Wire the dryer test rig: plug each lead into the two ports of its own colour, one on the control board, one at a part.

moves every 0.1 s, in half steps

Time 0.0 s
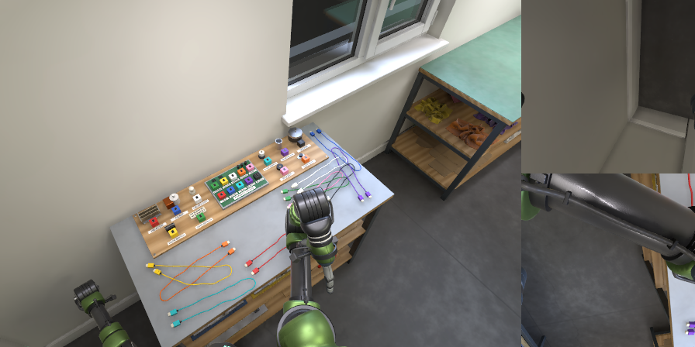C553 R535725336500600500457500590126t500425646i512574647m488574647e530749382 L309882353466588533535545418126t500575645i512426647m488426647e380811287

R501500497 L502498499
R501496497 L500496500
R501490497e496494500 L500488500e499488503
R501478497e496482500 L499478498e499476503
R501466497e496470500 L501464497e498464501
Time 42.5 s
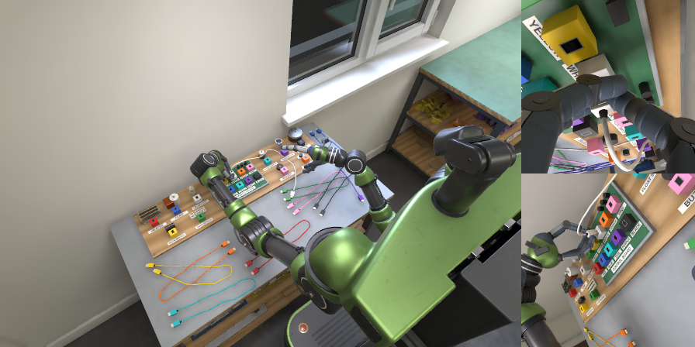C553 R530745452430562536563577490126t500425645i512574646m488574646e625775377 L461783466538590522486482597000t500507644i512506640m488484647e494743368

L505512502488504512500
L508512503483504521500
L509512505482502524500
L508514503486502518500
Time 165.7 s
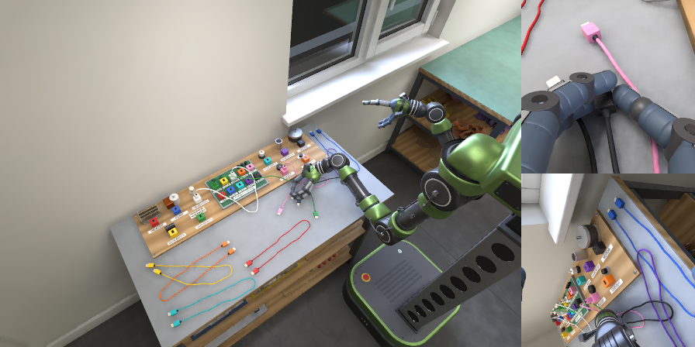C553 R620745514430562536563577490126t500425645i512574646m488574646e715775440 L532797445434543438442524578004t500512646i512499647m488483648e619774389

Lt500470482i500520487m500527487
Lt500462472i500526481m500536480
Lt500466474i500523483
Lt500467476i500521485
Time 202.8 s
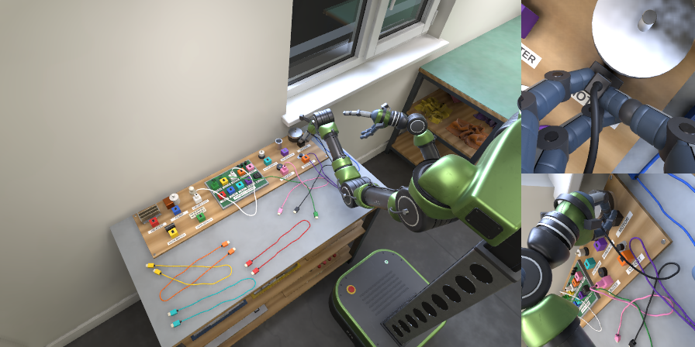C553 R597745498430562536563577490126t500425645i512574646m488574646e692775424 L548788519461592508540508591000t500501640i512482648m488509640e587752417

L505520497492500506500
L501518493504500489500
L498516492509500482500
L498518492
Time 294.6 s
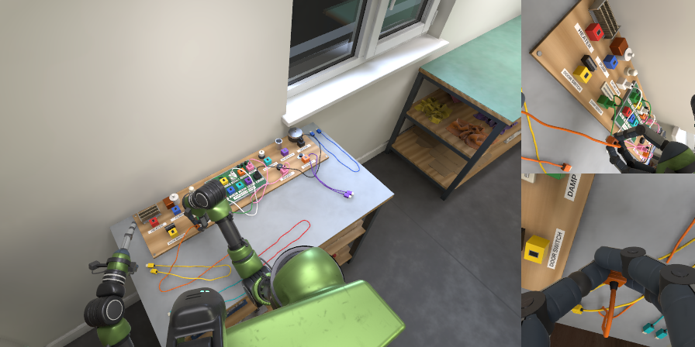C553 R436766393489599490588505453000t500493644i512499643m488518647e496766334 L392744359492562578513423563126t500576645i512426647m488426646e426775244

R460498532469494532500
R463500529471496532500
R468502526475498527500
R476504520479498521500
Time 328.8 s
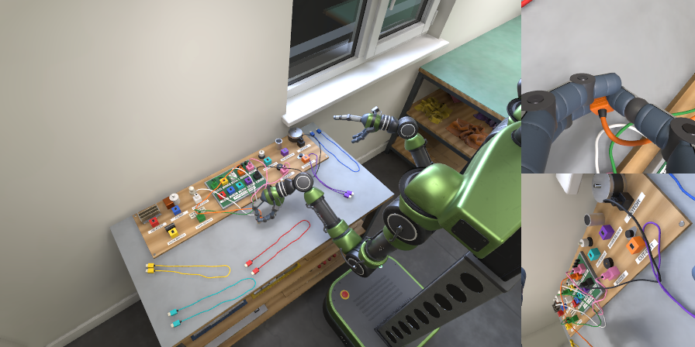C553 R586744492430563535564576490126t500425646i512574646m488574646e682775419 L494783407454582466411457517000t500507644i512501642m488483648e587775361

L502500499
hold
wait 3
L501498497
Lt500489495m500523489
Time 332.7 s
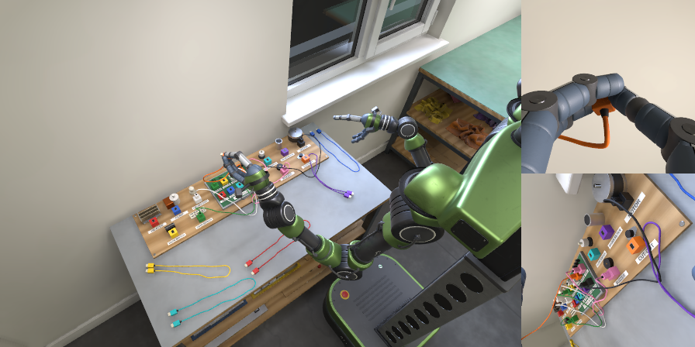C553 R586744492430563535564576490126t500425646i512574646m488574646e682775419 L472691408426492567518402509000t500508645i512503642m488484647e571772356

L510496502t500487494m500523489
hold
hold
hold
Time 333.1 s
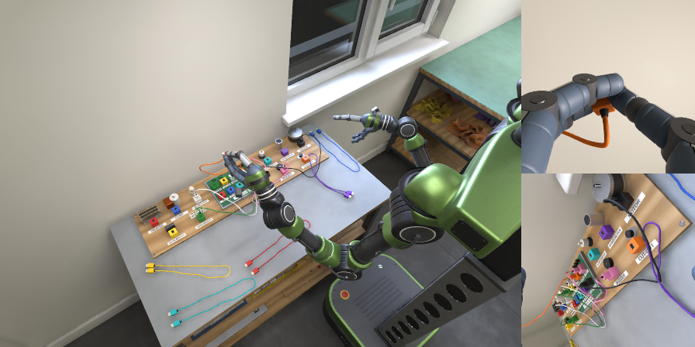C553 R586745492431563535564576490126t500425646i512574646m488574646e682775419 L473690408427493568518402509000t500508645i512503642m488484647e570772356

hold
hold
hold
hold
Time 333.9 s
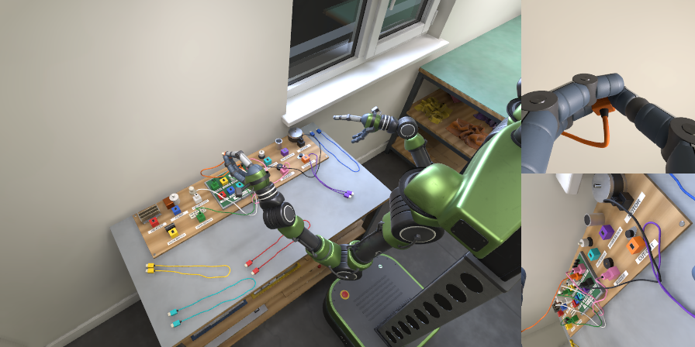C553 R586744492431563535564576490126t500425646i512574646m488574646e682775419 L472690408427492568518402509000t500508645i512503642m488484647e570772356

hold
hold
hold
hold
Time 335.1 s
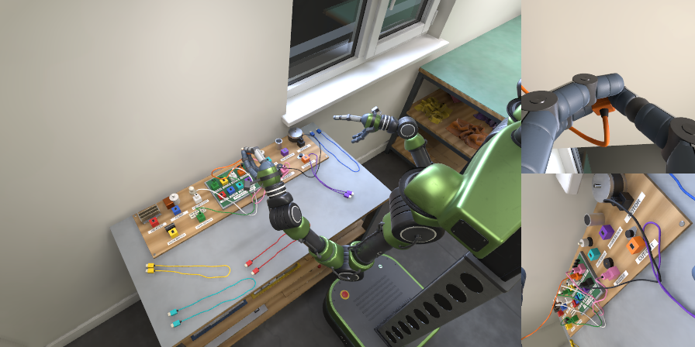C553 R586744492431563535564576490126t500425646i512574646m488574646e682775419 L488693416447504585514402514000t500508645i512503642m488484647e572772356

L583516536482542486500
L584516538482542484500t500483492i500506497m500526488
L586518541482542484500t500480489i500509495m500529486
L585522544482540484500t500476486i500511493m500531483
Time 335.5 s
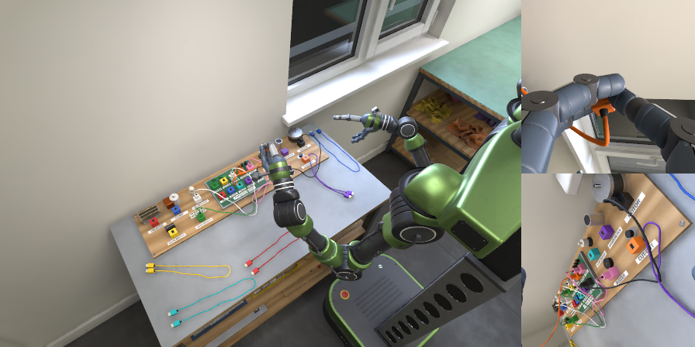C553 R586744492431563535564576490126t500425646i512574646m488574646e682775419 L502697423470517594509403521000t500508644i512504642m488484647e570772356

L585530548479540483500t500473483i500513491m500534481
L585538553477538484500t500471481i500515490m500537479
L585548557474536483500t500474485i500512492m500535481
L585560559474532482500t500472482i500514490m500537478
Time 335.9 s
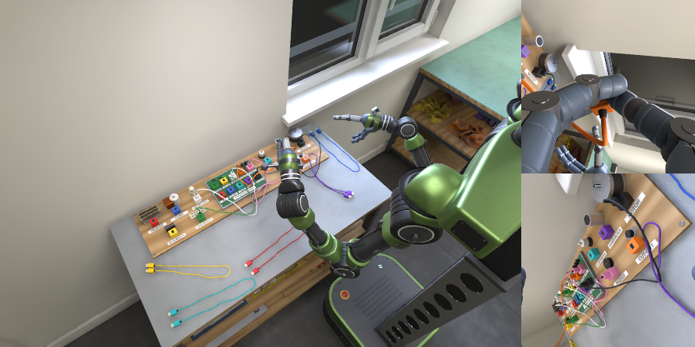C553 R586744492431563535564576490126t500425646i512574646m488574646e682775419 L517704432492532594506406533000t500507644i512505641m488483647e570772358

L588568560471530481500t500470480i500515489m500538477
L590574559469526481500
L590574559470524483500i500515490
L590576559471520485500t500471481m500539477
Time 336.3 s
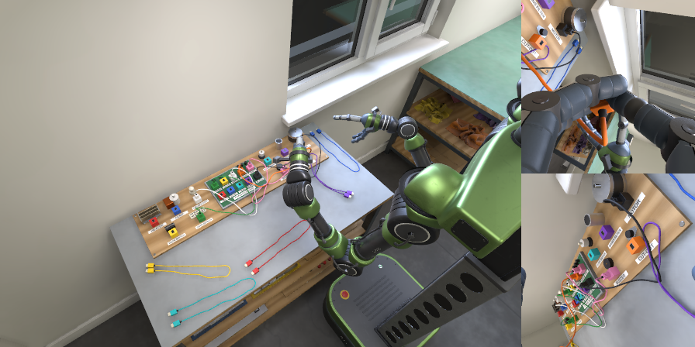C553 R586744492431563535564576490126t500425646i512574646m488574646e682775419 L532717442511548587502412548000t500506644i512505640m488483647e574773361

L591576561469518486500
L590578564467516487500
L583578567465514488500
L565582577464512488500
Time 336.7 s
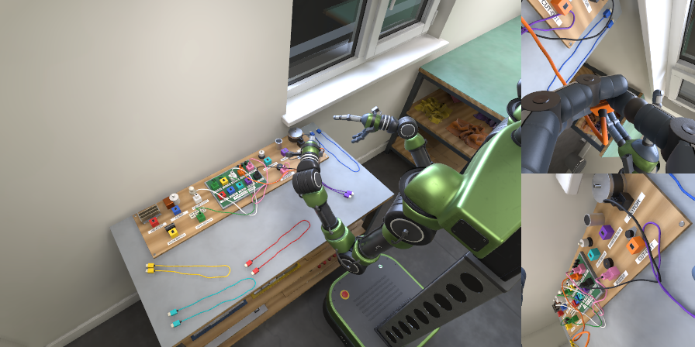C553 R586744492431563535564576490126t500425646i512574646m488574646e682775419 L547731454523562575501423564000t500506644i512505641m488483647e579773363

L545586585463508487500
L520586594461506488500
L503584600462502489500
L488580605463502491500
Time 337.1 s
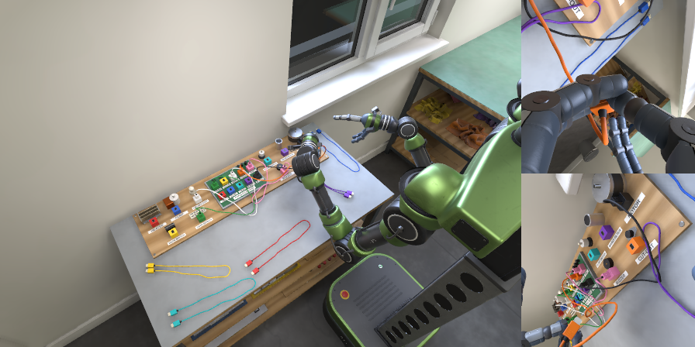C553 R586745492431563535564576490126t500425646i512574646m488574646e682775419 L550747470530576558498439580000t500506644i512505641m488483647e577771371

L481580604463500493500
L477584601463500493500
L478588594463498491500
L482590579460496490500
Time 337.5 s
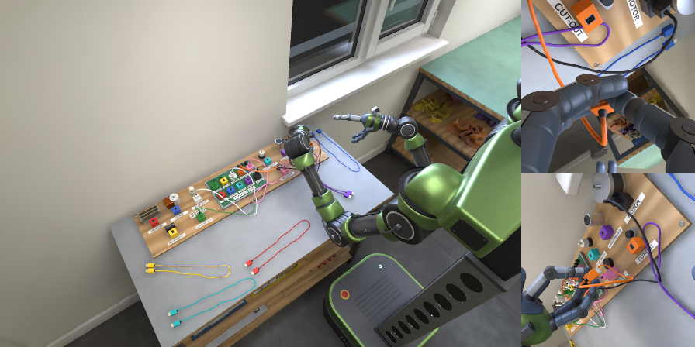C553 R586745492431563535564576490126t500425646i512574646m488574646e682775419 L547762486535585540496459591000t500506644i512505641m488483647e571766385

L484590560459494488500
L489582538462492489500
L495570522466492489500
L498554510474492492500
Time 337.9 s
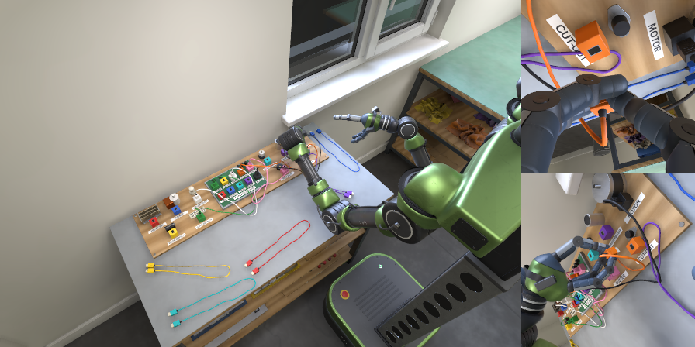C553 R586745492431563535564576490126t500425646i512574646m488574646e682775419 L545776493540589522490481598000t500506644i512505641m488483647e568760394

L497538504481494493500
L498522501489496496500t500473483i500513491m500537478
L500508500t500478488i500509494m500534481
Lt500483492i500505497m500530485
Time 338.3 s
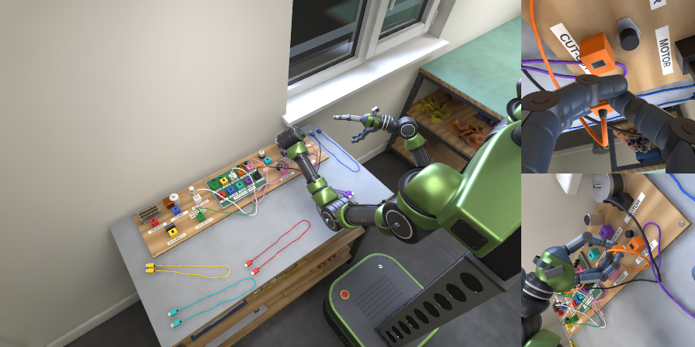C553 R586745492430563535564576490126t500425646i512574646m488574646e682775419 L545780493541590517487488598000t500507644i512505641m488483647e567759397

Lt500489496i500501499m500526488
Lt500490496i500500499m500524488
Lt500489495i500501499
L502502499499500503500
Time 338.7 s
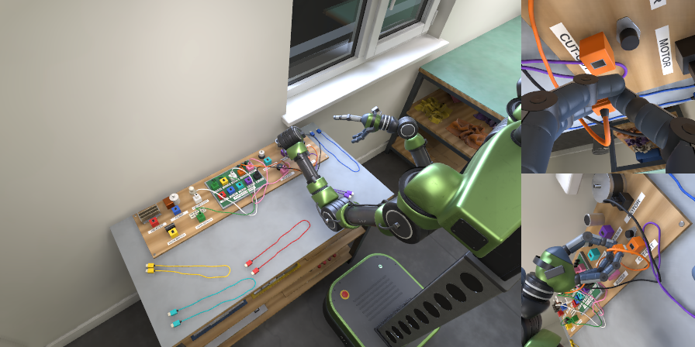C553 R586745492430563535564576490126t500425646i512574646m488574646e682775419 L545780493541590517487487598000t500508645i512503641m488484647e567759397

L502508499497500504500
L504514498496500506500
L504518498496500506500
L504518498496500506500
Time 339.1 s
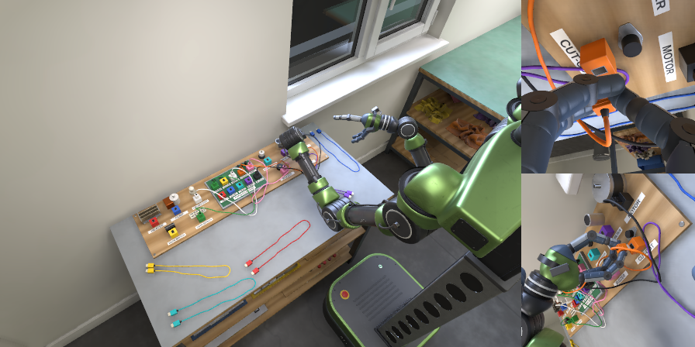C553 R586745492430563535564576490126t500425646i512574646m488574646e682775419 L545782493538591515488489599000t500508645i512503641m488484647e568759397

L502516499
L500512500
L502510499
L502510499
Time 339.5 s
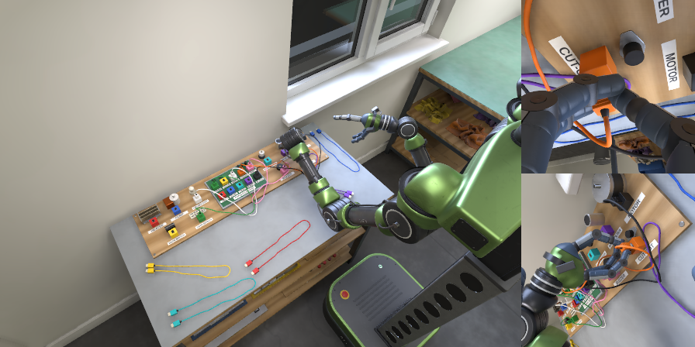C553 R586745492430563535564576490126t500425646i512574646m488574646e682775419 L545785493537592514488490599000t500508645i512503641m488484647e569759397

L501508497
L501508497t500487494m500523489
Lt500483492i500505498m500526488
Lt500480490i500508496m500528486
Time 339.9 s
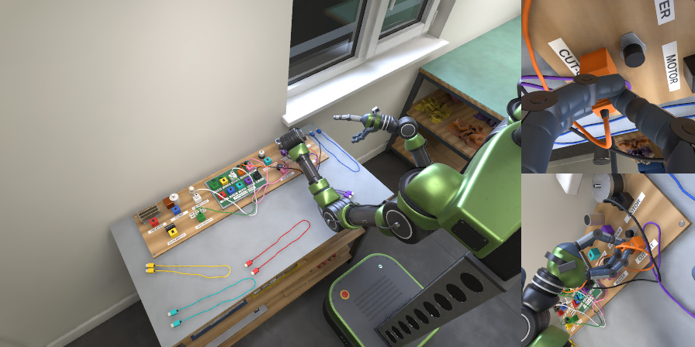C553 R586744492430563535564576490126t500425646i512574646m488574646e682775419 L545785493537592514488490599000t500508645i512504641m488484646e569760396

Lt500476487i500510494m500531484
Lt500473484i500512492m500534482
Lt500470481i500514490m500536479
Lt500469479i500515489m500538478
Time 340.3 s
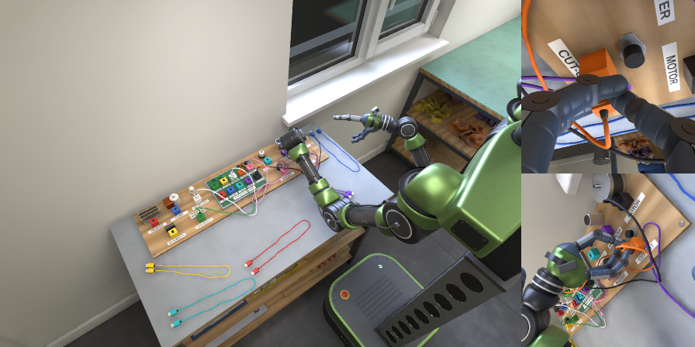C553 R586745492430563535564576490126t500425646i512574646m488574646e682775419 L545785493537592514488490599000t500507644i512505640m488484646e569760396

L501510497501502497500
L501512497t500470480i500514490
L502514499498504505500
L505512502492504515500
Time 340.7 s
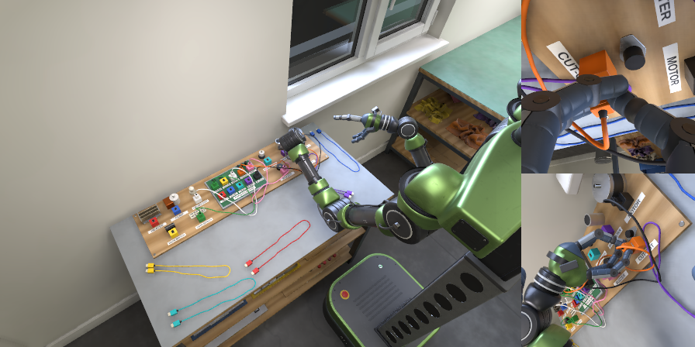C553 R586744492430563535564576490126t500425646i512574646m488574646e682775419 L545786494537592514489490599000t500507644i512506640m488483646e568760396

L508512503487504519500
L508514503485502520500
L507516501
L504518498497500504500t500472482m500539477
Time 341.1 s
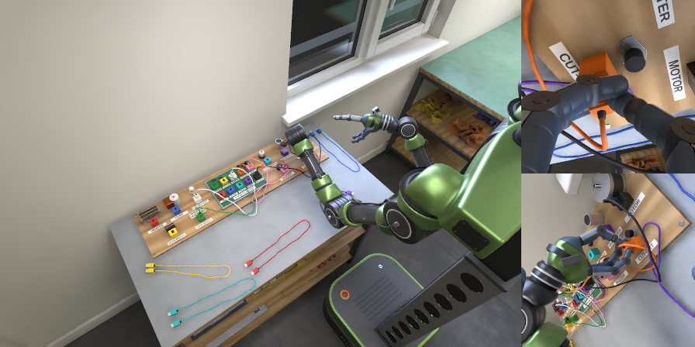C553 R586744492430563535564576490126t500425646i512574646m488574646e682775419 L546786494528596507491495599000t500506643i512506640m488483646e570758399

L500518496506500490500
L497518493513500481500
L494518492514500478500
L495516494513500481500
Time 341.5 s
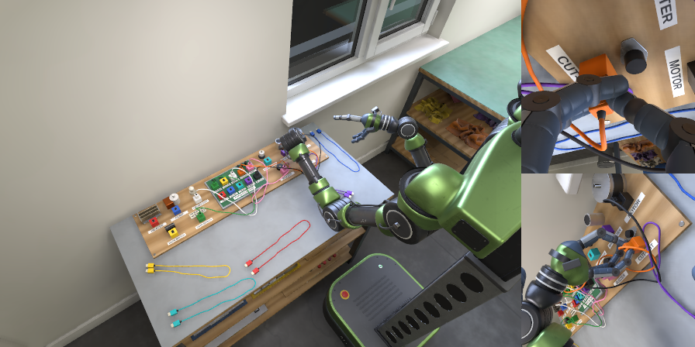C553 R586744492430563535564576490126t500425646i512574646m488574646e682775419 L545787494538592513490490599000t500506643i512506640m488483646e569759397

L497512495506500490500
L501514497500500500500
L504514500491500513500
L508516503483500526500
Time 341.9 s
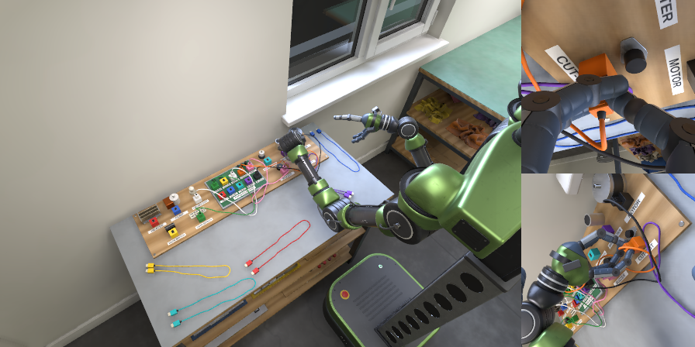C553 R586744492430563535564576490126t500425646i512574646m488574646e682775419 L545787494537592513490490599000t500506643i512506640m488483646e568759396

L511516504481500529500
L511518504482500526500t500468477m500535483
hold
L506520499497500504500
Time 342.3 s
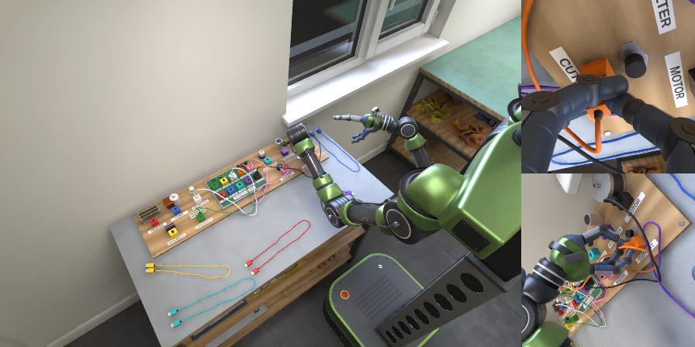C553 R586744492430563535564576490126t500425646i512574646m488574646e682775419 L546788494525597505491497600000t500504642i512506640m488481647e570758400

L502520495504500494500
L501518493509500487500
hold
L502518495504500494500
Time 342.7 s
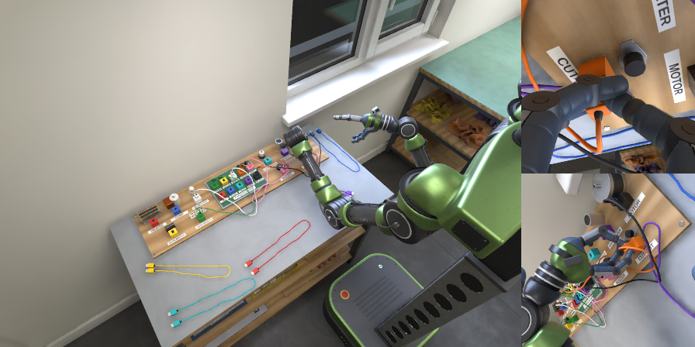C553 R586744492430563535564576490126t500425646i512574646m488574646e682775419 L546788494531595509491494599000t500504642i512506640m488481647e570759398

hold
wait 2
L503510496
L503506496t500477485i500511493m500529488
L503504496t500492496i500504498m500511497
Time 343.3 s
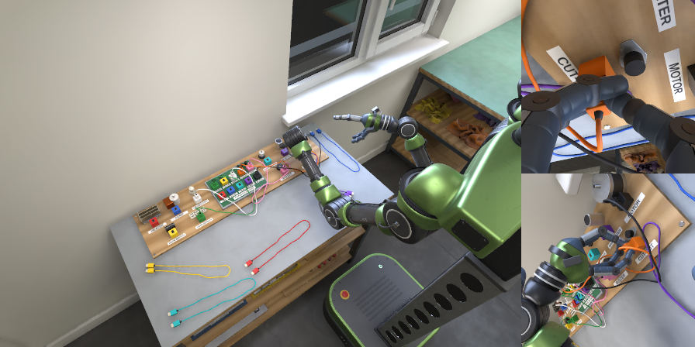C553 R586745492430563535564576490126t500425646i512574646m488574646e682775419 L546788494532594509491494599000t500504642i512506640m488481647e569759398

Lt500501500i500499500m500499500
Lt500502500i500498500m500498500
Lt500502500i500497500m500497500
Lt500503500i500496501m500496500
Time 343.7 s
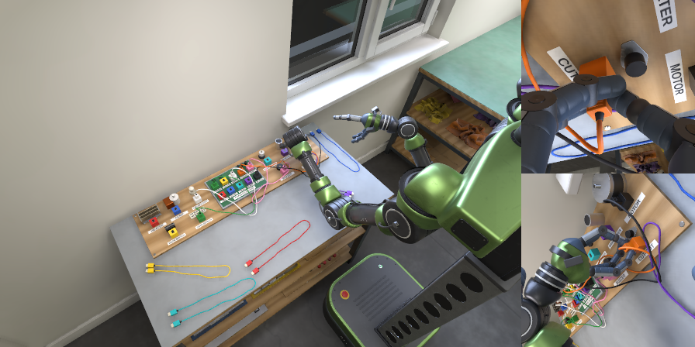C553 R586744492430563535564576490126t500425646i512574646m488574646e682775419 L546788494531595509491494599000t500508643i512504640m488479647e570759398

Lt500509501i500483504m500493500
Lt500511502i500479506m500492500
L501500497t500510503i500481506m500497500
Lt500506502i500482506m500503500
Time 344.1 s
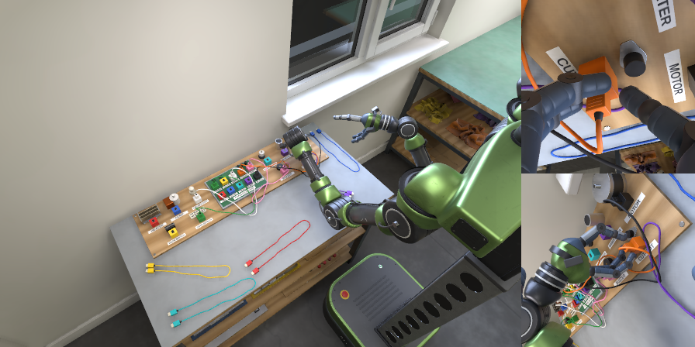C553 R586744492430563535564576490126t500425646i512574646m488574646e682775419 L546788494531595509491493599018t500518645i512492642m488473647e570759398

Li500481506m500506500
Lt500502500i500482505m500506499
L502504495i500483505m500504500
Lt500501500i500484505
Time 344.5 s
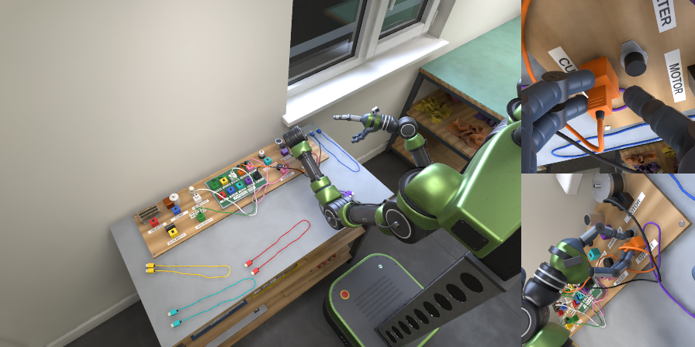C553 R586744492430563535564576490126t500425646i512574646m488574646e682775419 L545788494531595509491494599026t500521645i512477647m488479647e570759398

L502504495i500488504
L501496497i500503499
L500494496i500509498
L502494495
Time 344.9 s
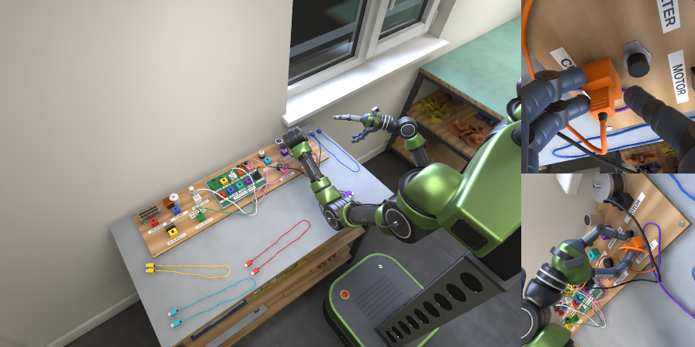C553 R586744492430563535564576490126t500425646i512574646m488574646e682775419 L546788493531595509491494599026t500521645i512476647m488480647e570759397

L502494495i500505499
L502494495
L503494496
hold
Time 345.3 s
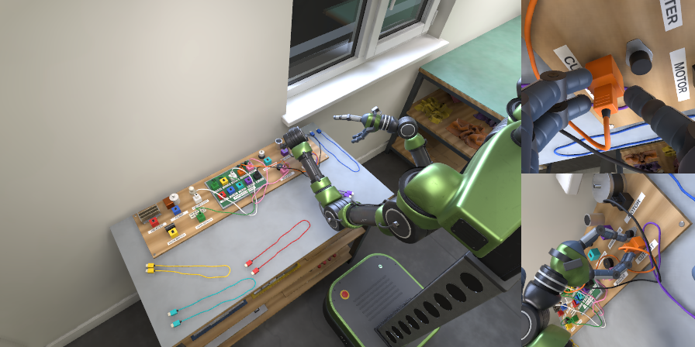C553 R586744492430563535564576490126t500425646i512574646m488574646e682775419 L546787493531595509491494599024t500521645i512479647m488480647e570760397

L503496496
hold
L501498497
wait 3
L499492498
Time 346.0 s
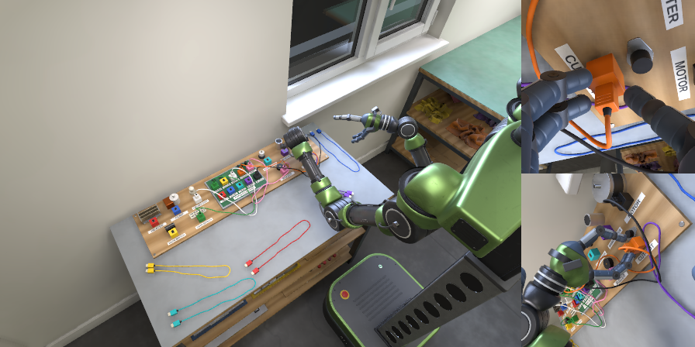C553 R586744492430563535564576490126t500425646i512574646m488574646e682775419 L546787492531595509491494599024t500521645i512479647m488480647e570760397

L499484498
L495468498
L493454494501502502500
L498446487503510505500
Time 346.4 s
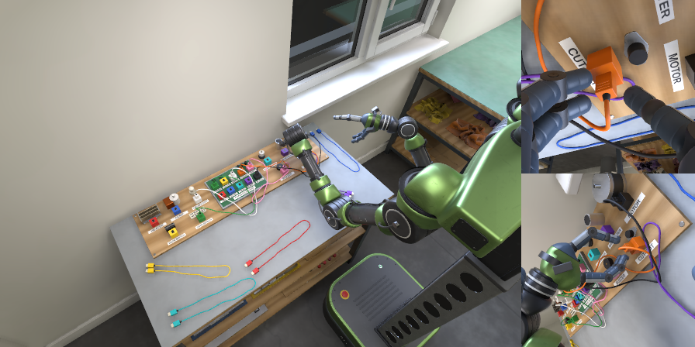C553 R586744492430563535564576490126t500425646i512574646m488574646e682775419 L545782492531595509491493599024t500521645i512479647m488480647e569759398

L512442474503518512500
L539444451502528514500
L563448428501532517500
L582460411499534516500
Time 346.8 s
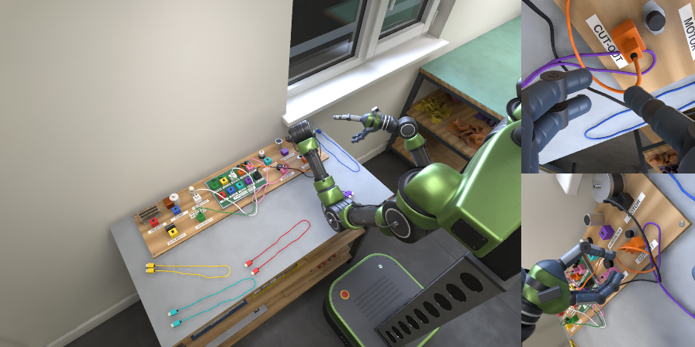C553 R586745492430563535564576490126t500425646i512574646m488574646e682775419 L551772484524597507507491599024t500521645i512479647m488480647e571760396

L593474401498532514500
L595492397500530513500
L596504395500530513500
L594514396500532513500
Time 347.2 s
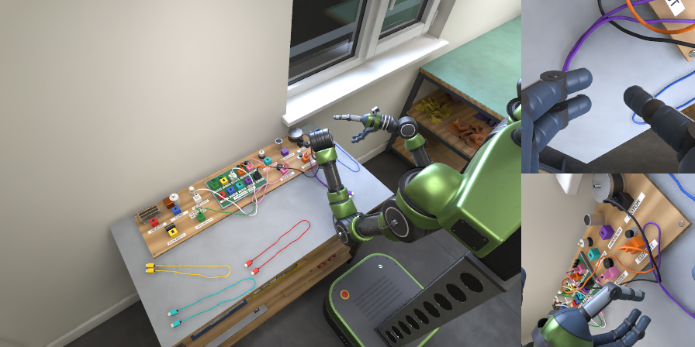C553 R586744492430563535564576490126t500425646i512574646m488574646e682775419 L567771467516599503526493596024t500521645i512479647m488480647e580768386

L595520397497532512500
L595526397497532512500
L593528401497532512500
L581530413499532512500
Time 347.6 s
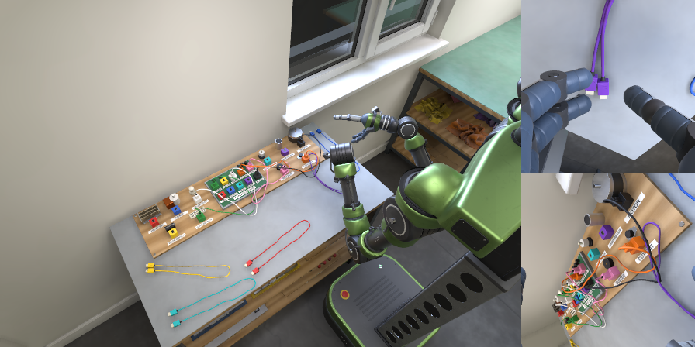C553 R586744492430563535564576490126t500425646i512574646m488574646e682775419 L582775450508600500544496590024t500521645i512479647m488480647e589773371

L562528431500532513500
L540526454502528513500
L523520474501524511500
L510514489
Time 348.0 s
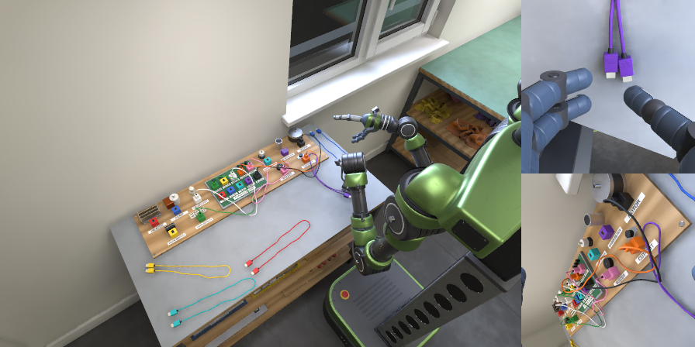C553 R586744492430563535564576490126t500425646i512574646m488574646e682775419 L589779443501600500558499582024t500521645i512479647m488480647e593775360

L505506496
hold
hold
hold
L518528476501486502500
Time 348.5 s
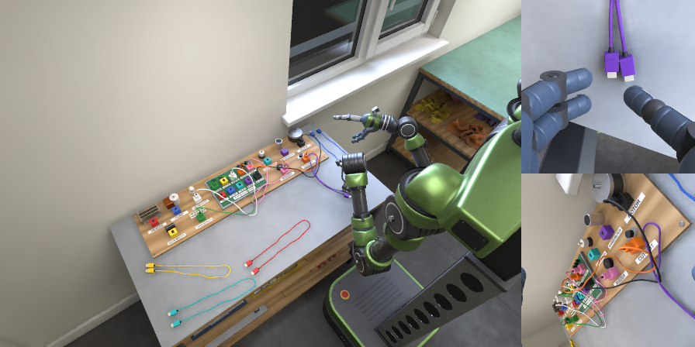C553 R586744492430563535564576490126t500425646i512574646m488574646e682775419 L589780442500600500559500581024t500521645i512479647m488480647e593775360

L532556456501474502500
L532574456501476502500
L518570472
L505558491
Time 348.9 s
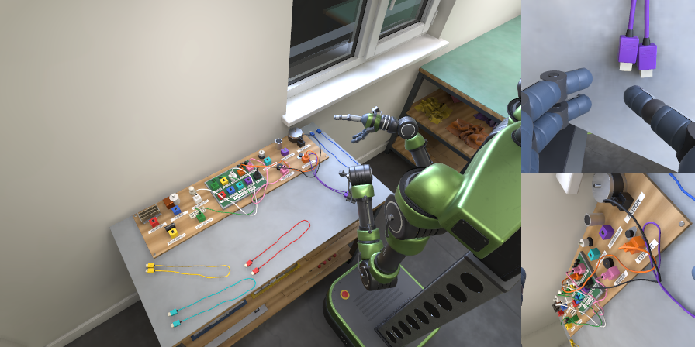C553 R586744492430563535564576490126t500425646i512574646m488574646e682775419 L594790436500600500549500587024t500521645i512479647m488480647e596775346

L499544498500498500500
L500530500
L502518499
L504508503
